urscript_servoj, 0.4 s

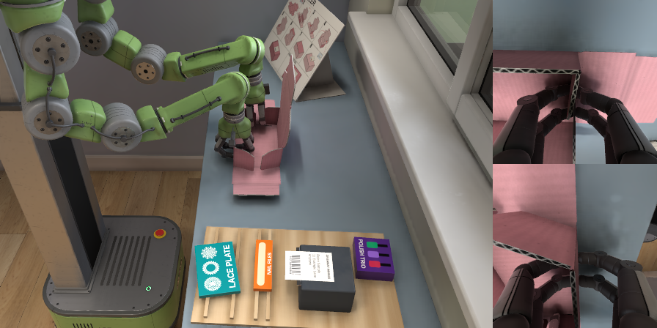R joints -24 -16 63 57 144 125 -16, 451 6 744, 1 14 -99, -100 3 0, 0, tips 19 -4 129, 18 11 129, -18 11 128, -18 -4 129. L joints -5 -12 58 62 44 -126 -41, 518 158 756, 12 -1 -99, 1 100 -1, 0, tips 17 1 142, 18 -13 143, -18 -6 139, -18 7 139. Torso joints 617. Base. Camera 501 -1108 1623, -1 77 -64, 100 1 0
servoj([-0.4250, -0.2768, 1.0999, 0.9914, 2.5108, 2.1753, -0.2783]) # right
rq_move(255) # right
set_thumb([0.019, -0.004, 0.129]) # right
set_index([0.018, 0.011, 0.129]) # right
set_middle([-0.018, 0.011, 0.128]) # right
set_ring([-0.018, -0.004, 0.129]) # right
servoj([-0.0920, -0.2150, 1.0125, 1.0786, 0.7698, -2.1945, -0.7198]) # left
rq_move(255) # left
set_thumb([0.017, 0.001, 0.142]) # left
set_index([0.018, -0.013, 0.143]) # left
set_middle([-0.018, -0.006, 0.139]) # left
set_ring([-0.018, 0.007, 0.139]) # left
set_torso([0.617])
set_base([0.000, 0.000, 0.0000])

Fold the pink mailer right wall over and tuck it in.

servoj([-0.4257, -0.2851, 1.1146, 0.9924, 2.4957, 2.1960, -0.2880]) # right
rq_move(252) # right
set_thumb([0.019, -0.006, 0.129]) # right
set_middle([-0.018, 0.012, 0.128]) # right
set_ring([-0.018, -0.005, 0.130]) # right
servoj([-0.0918, -0.2083, 0.9792, 1.0731, 0.7453, -2.1629, -0.7412]) # left
set_thumb([0.018, -0.009, 0.137]) # left
set_index([0.018, 0.002, 0.138]) # left
set_middle([-0.018, 0.008, 0.132]) # left
set_ring([-0.018, -0.007, 0.132]) # left
set_torso([0.616])
set_base([0.000, 0.000, -0.0003])
